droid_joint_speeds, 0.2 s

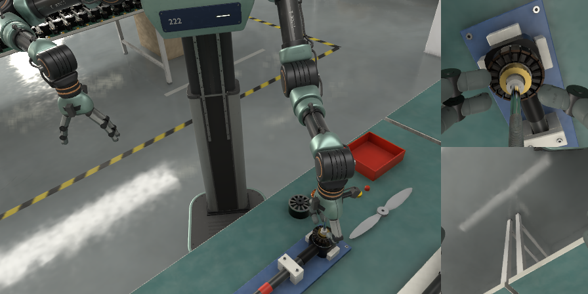R joints -19 80 136 69 -83 -45, 321 -352 294, 0 0 -100, 0 100 0, 126, tips 0 -75 146, 12 74 147, -12 74 147. L joints 28 4 59 3 -87 -170, 561 270 88, 0 0 -100, 98 20 0, 38, tips 0 28 129, 12 -27 131, -12 -27 131. Torso joints 889. Base. Camera 1121 46 868, -77 -3 -64, 4 99 -10

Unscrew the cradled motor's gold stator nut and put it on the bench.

[-0.01, 0.03, 0.00, 0.01, 0.03, 0.01, 0.00, 0.000, 0.000, 0.000, 0.000, 0.000, 0.000, 0.000, 0.000, 0.000, 0.05, -0.01, -0.30, -0.02, 0.23, 0.09, 0.75, 0.000, -0.032, -0.001, 0.000, 0.026, -0.004, 0.000, 0.026, -0.005, 0.000, 0.000, 0.000, 0.00]
